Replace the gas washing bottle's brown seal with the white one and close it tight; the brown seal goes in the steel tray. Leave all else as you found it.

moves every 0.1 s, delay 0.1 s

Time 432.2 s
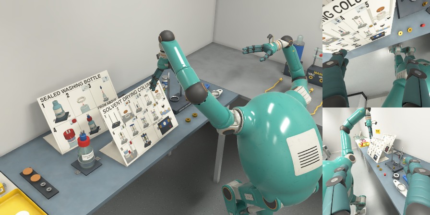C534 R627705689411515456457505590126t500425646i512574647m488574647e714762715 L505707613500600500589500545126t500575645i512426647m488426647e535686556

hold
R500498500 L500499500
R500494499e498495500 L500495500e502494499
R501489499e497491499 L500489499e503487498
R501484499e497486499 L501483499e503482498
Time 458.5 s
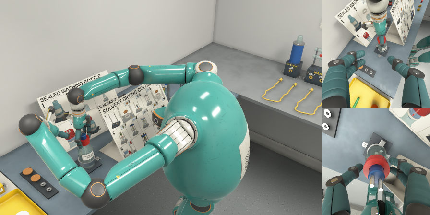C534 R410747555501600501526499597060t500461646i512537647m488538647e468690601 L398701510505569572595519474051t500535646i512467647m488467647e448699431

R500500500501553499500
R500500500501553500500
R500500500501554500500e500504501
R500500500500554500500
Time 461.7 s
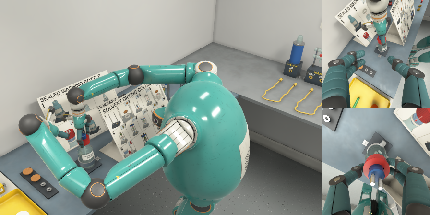C534 R410747555502600501493499600046t500468645i512530646m488530647e468689601 L398701510505569572595519474051t500535646i512467647m488467647e448699431

R500496500499444501500t500518495
R499496500499444500500
R499497500499444500500i500487497m500488497
R500496500499444500500
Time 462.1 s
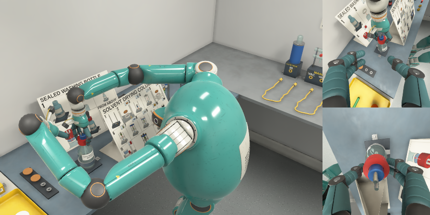C534 R410746555502600501422501563046t500467645i512530646m488530647e468689601 L398701510505569572595519474051t500535646i512467647m488467647e448699431

R500496500499444500500
R500501500500457500500
R500502499500479500500
hold
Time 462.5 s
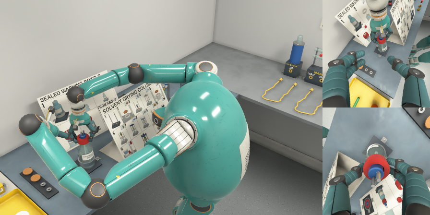C534 R410745555501600501400501499046t500468645i512531646m488530647e468688601 L398701510505569572595519474051t500535646i512467647m488467647e448699431

hold
R500492500500500500500
R500483500
R500471500
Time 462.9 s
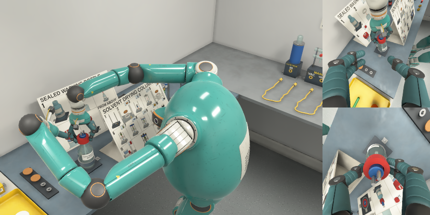C534 R410743555501600501400501497046t500468645i512531646m488530647e468687601 L398701510505569572595519474051t500535646i512467647m488467647e448699431

R501463500
R501460501
R502464499500501500500
R510477493500505500500e501492501
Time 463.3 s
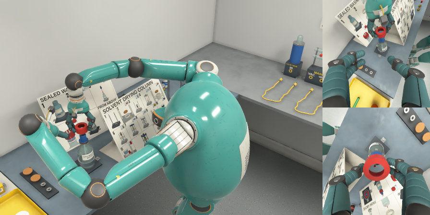C534 R410728555501600501400501498046t500468645i512531646m488530647e468679600 L398701510505569572595519474051t500535646i512467647m488467647e448699431

R520491485499510500500 L500501501
R529504479499514502500 L502506506
R535512476498517503500 L505511512
R536518475497518504500 L508519520
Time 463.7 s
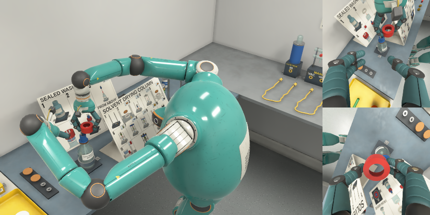C534 R420726548499600500401499514046t500468645i512531646m488530647e469678603 L399703512505569572595519474051t500535646i512467647m488467647e448700431

R535521476497518503500 L510525527
R534525476497518502500 L512529531
R533529477497518501500 L512530532
R528535482498518499500 L512531533
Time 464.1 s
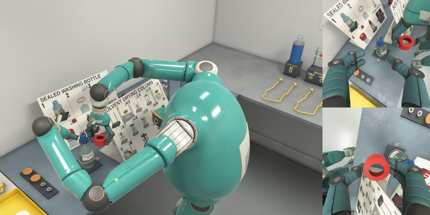C534 R434736537493600497408495539046t500468645i512531646m488530647e468683607 L403714524505570572595519474051t500535646i512467647m488467647e447706433

R522540488499518498500 L512531533
R515544494500518496500 L511529531
R509546498501518495500 L510526528
R505547500502518495500 L507520521
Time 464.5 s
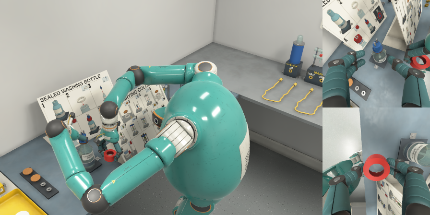C534 R443753533496600498422498562046t500468645i512531646m488530647e468693605 L408727538505570572595519474051t500535646i512467647m488467647e446713438

R505547500501517495500 L504513514
R503543500501515497500 L502506506
R502539500501512499500
R501531500500507500500 L500500500
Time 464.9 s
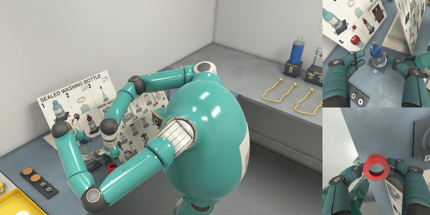C534 R445773533501600501439500579046t500468645i512531646m488530647e470704602 L410732543505570572595519474051t500535646i512467647m488467647e445717442

R501524500
R500516500
R500510500
R500504500
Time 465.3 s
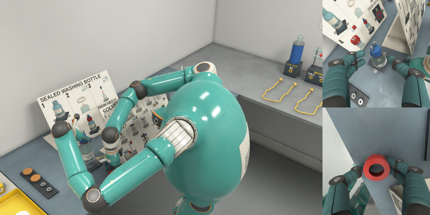C534 R445782533501600501442500581046t500468645i512531646m488530647e471710601 L410732543505570572595519474051t500535646i512467647m488467647e445717442

hold
hold
Rt500513497i500490498m500490498 L499506508t500496500i500504500m500504500
Rt500504499i500496499m500497499 L499512516i500503499m500503499
Rt500499500i500501500m500501500 L500515519i500504500m500504500
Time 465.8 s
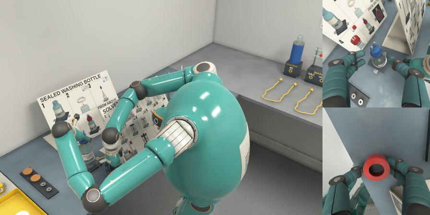C534 R445783533501600501442500581046t500468645i512531646m488530646e471710601 L409733544505570572595519474051t500535646i512467647m488467647e445718442

Rt500498500i500502500m500502500 L500515517t500497499i500503499m500503499
Rt500497500i500504500m500504500 L501514515t500493498i500505499m500505499
Rt500497500i500505500m500505500 L501511512t500493500i500507500m500507500
Rt500494500i500508500m500508500 L500506507t500489501i500511501m500511501
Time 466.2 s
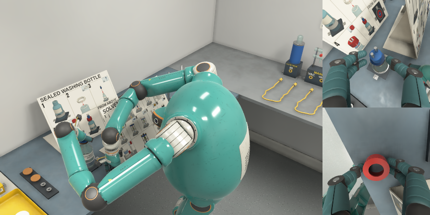C534 R445783533501600501442500581050t500465645i512532646m488532646e471710601 L410739551505570572595519474041t500530645i512471646m488471646e443722448

Rt500496500i500508500m500508500 L500502502t500490501i500511501m500511501
Ri500507500m500507500 Lt500495500i500504500m500504500
Ri500503500m500503500 Lt500497499i500501499m500501499
Rm500500501 Lt500494497i500504498m500503498
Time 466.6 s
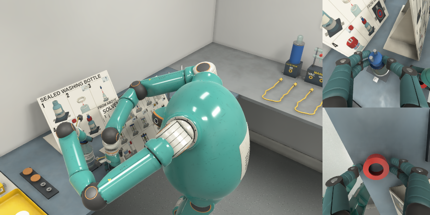C534 R445783533501600501442500581063t500460645i512540646m488540646e471710601 L410741553505570572595519474024t500521646i512480647m488480647e443723449

Ri500499500m500499500 Lt500492496i500506497m500505497
Lm500505498
Ri500498500m500499500 Lt500490497i500508498m500507498
Rm500499500
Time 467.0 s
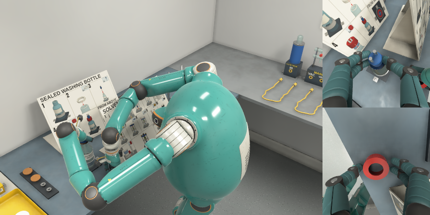C534 R445783533501600501442500581063t500460645i512541646m488540646e471710601 L410741553505570572595519474023t500520645i512480646m488480646e443723449

Rm500498500
Lt500490497m500508498
Li500508498
L500499500
L500493500
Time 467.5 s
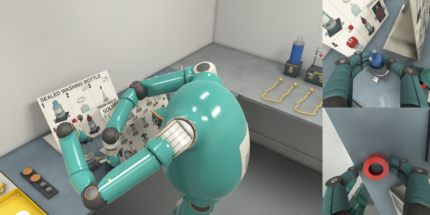C534 R445783533501600501442500581062t500460645i512539646m488539646e471710601 L410741553505570572595519474023t500520645i512480646m488481646e443723449

L499486500
Rm500499501 L499475500
L500465500
L500454501
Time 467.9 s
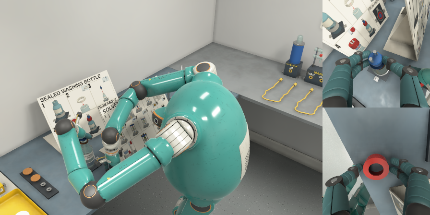C534 R445783533501600501442500581062t500460645i512539646m488539646e471710601 L409735553505570572595519475022t500520645i512481646m488481646e441720449

R500499500 L500448501
R500492500 L500447500
R499481500500501500500t500504500i500496500m500496499 L499451498
R498467501500504500500t500503500i500498500m500497499e497486505 L497461492
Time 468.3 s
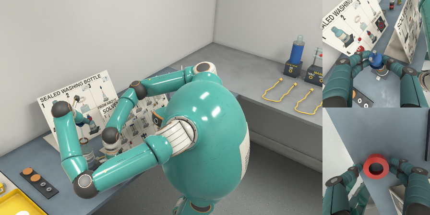C534 R445781533501600501442500581062t500460645i512539646m488538647e471710601 L410714553505570572595519475022t500520645i512481646m488481646e436709452

R496458502499508501500t500503500i500497500 L495473482
R491455506498512504500t500503500i500497500m500497500 L491485466
R486455510497515506500t500507499i500494500m500494500 L486491453
R482456514497516506500t500502500i500499500m500499500 L485496447
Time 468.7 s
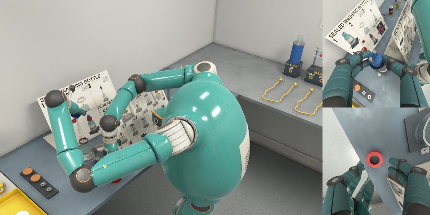C534 R443765534498600499451500587055t500463645i512536646m488535646e469702605 L408701545505570572595519475022t500520645i512481646m488481646e436702449

R479458516497516504500t500499500m500501500 L485499447
R473463518497516502500m500503500 L485501448
R467468521499516499500 L485501451
R463473522501516495500 L489501462
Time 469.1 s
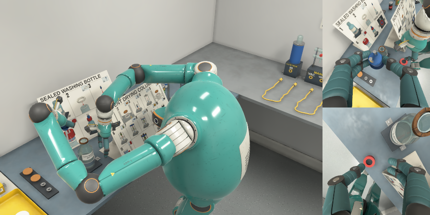C534 R434747541491599496473501596052t500465645i512535646m488534646e469692611 L401700522505569572595519474022t500520645i512481646m488481646e444701437

R462476521502515493500 L493500474
R463481521502514494500 L496500487
R466486520503514495500
R474496515502511497500
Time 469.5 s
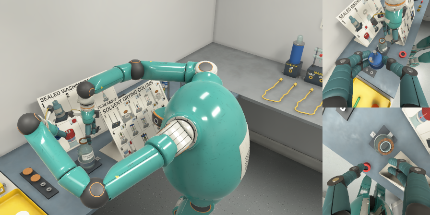C534 R418736550499600499496501600053t500464645i512535646m488535646e468685607 L398700510505569572595519474022t500520645i512481646m488481646e447700432

R484504509501507499500
R492505505
hold
R500500500
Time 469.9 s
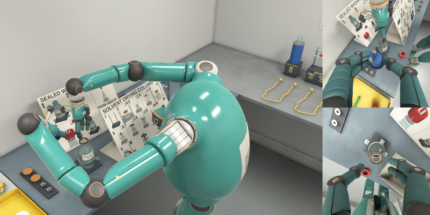C534 R410736555502600500508499600053t500464645i512535646m488535646e468684601 L398700510505569572595519474022t500520645i512481646m488481646e447700432

hold
hold
hold
R500509500t500502500i500499500m500499500
R500517500t500505500i500496500m500496500
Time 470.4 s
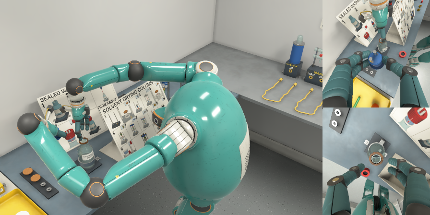C534 R410736555501600501507499600053t500464645i512535646m488535646e468684601 L398700510505569572595519474022t500520645i512481646m488481646e447699432

R500521500t500501500i500499500m500499500
R500518500t500504500i500496500m500496500
R500516500t500506500i500494500m500494500
R500514500t500511500i500488500m500488500
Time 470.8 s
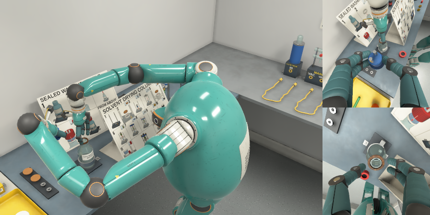C534 R410743555501600501507499600049t500467645i512533646m488533646e468688601 L398700510505569572595519474022t500520645i512481646m488481646e447700432

R500509500t500501500i500499500m500499500
Rt500503499i500498499m500498499
Rt500506498i500497499m500498499
Rt500508498i500495499m500495499
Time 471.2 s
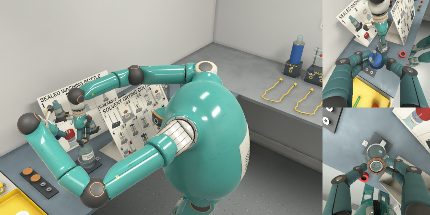C534 R410747555501600501507499600039t500472645i512528646m488527646e468690601 L398700510505569572595519474022t500520645i512481646m488481646e447699432

hold
Rt500508498i500494499m500495499
L500500500
Rt500509498i500494499m500495499
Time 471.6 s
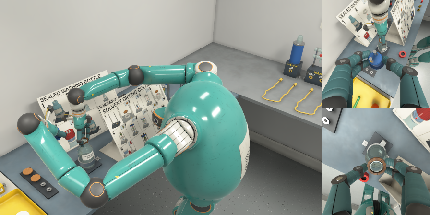C534 R410747555501600501507499600036t500473645i512527646m488525646e468690601 L398700510505569572595519474022t500520645i512481646m488481646e447699432

hold
hold
R500493500
R500487501500501500500
R499482506500502500500
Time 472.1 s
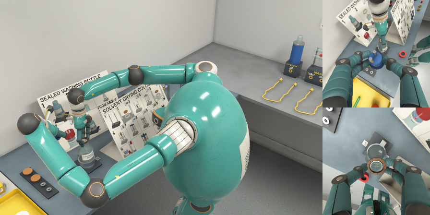C534 R410746555501600501507499600035t500474645i512527646m488525646e468689601 L398700510505569572595519474022t500520645i512481646m488481646e447700432

R499481513500503501500
R498484529501506504500
R498489544501508507500
R500495553501509510500e512503556
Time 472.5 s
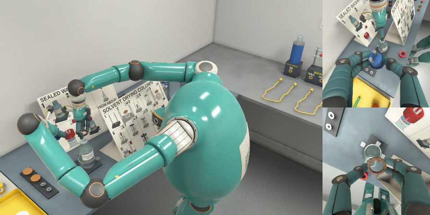C534 R410739561499600501513499599035t500474645i512527646m488525646e468685608 L398700510505569572595519474022t500520645i512481646m488481646e447699432

R502498554501510513500
R504499550501509515500
R506500548502508516500
R508501545501508517500
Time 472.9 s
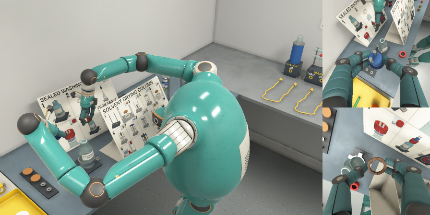C534 R410737584481598504526501596035t500474645i512527646m488525646e476686632 L398700510505569572595519474022t500520645i512481646m488481646e447700432

R510501544500508517500
R513501545500508517500
R516501546500507517500
R520501547498507516500
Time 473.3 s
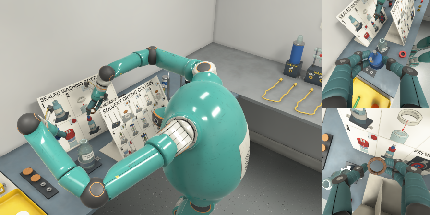C534 R414738603457590510537508593035t500474645i512527646m488525646e490688653 L398700510505569572595519474022t500520645i512481646m488481646e447700432

R524501548497508514500
R528501548496508510500
R530501546496508506500
R530500545495508502500
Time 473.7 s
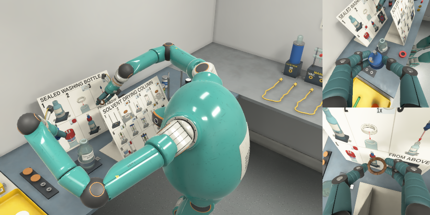C534 R423738624441580512544520588035t500474645i512527646m488525646e512690669 L398700510505569572595519474022t500520645i512481646m488481646e447700432

R531500545494508498500
R530500545493508493500
R529500545492508489500
R525500545493508486500e526481503
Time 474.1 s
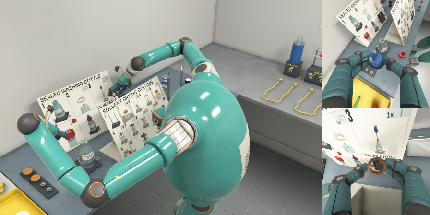C534 R437738643444582512555526580035t500474645i512527646m488525646e533686677 L398700510505569572595519474022t500520645i512481646m488481646e447700432

R521501545493508484500
R513501545494508484500
R506504545494508483500
R498507546495508483500
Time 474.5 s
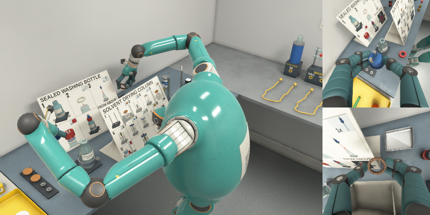C534 R447738663464593508569521569035t500474645i512527646m488525646e540680677 L398700510505569572595519474022t500520645i512481646m488481646e447699432

R492511546495509483500
R487519542496509485500
R484525539497509487500
R486535531498509489500
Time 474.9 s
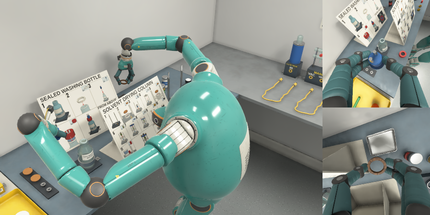C534 R445743681488599503580508559035t500474645i512527646m488525646e527685675 L398700510505570572595519474022t500520645i512481646m488481646e447699432

R488542522499509491500
R493539513500508495500
R497528506501506498500
R500515503
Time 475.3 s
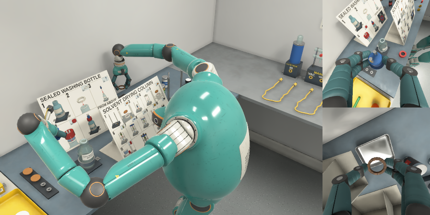C534 R440759691501600499587499549035t500474645i512527646m488525646e511693668 L397701510505570572595519474022t500520645i512481646m488481646e447699432

hold
hold
hold
hold
hold
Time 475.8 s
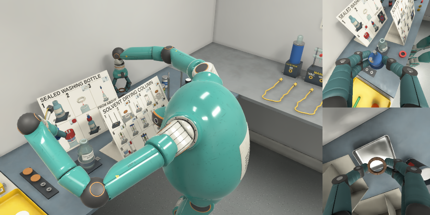C534 R440763692502600501589498546035t500474645i512527646m488525646e510695668 L398700510505569572595519474022t500520645i512481646m488481646e447699432

R499509499
R498519498
R498528498
R499529498
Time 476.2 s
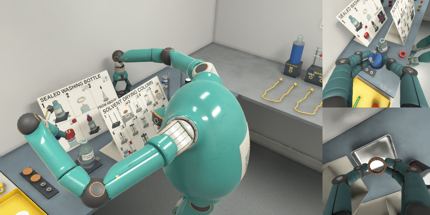C534 R440768691502600501589498546035t500474645i512527646m488525646e509697667 L398700510505569572595519474022t500520645i512481646m488481646e447699432

R500527500
R500522500
R500516500
R500512500t500506499i500495499m500496499
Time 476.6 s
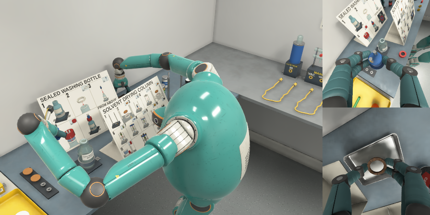C534 R440779691502600501589498546035t500474645i512527646m488525646e507703665 L398700510505569572595519474022t500520645i512481646m488481646e447699432

Rt500502500i500498500m500499500
R500502500t500499500i500501500m500501500
R500500500t500498500i500502500m500502500
Rt500497500i500504500m500504500
Rt500497500i500504500m500504500
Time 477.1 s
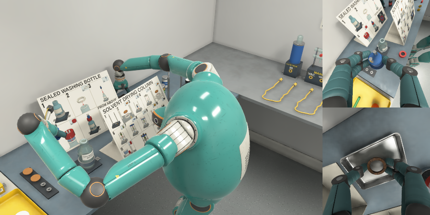C534 R440781691502600501589498546038t500472646i512528647m488527646e507705664 L398700510505569572595519474022t500520645i512481646m488481646e447699432

Rt500497500i500502500
Rt500497500m500502500
hold
Rm500501500
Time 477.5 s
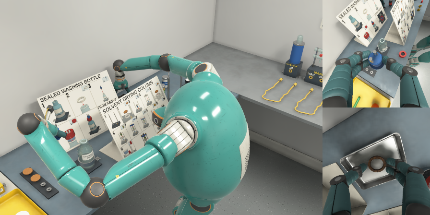C534 R440781691502600501589498546045t500468646i512531646m488530646e507705664 L398700510505569572595519474022t500520645i512481646m488481646e447699432

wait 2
R500494500
R500486500500501500500t500496500i500504500m500504500
R500475500t500495500i500505500m500505500
R503467502500503501500
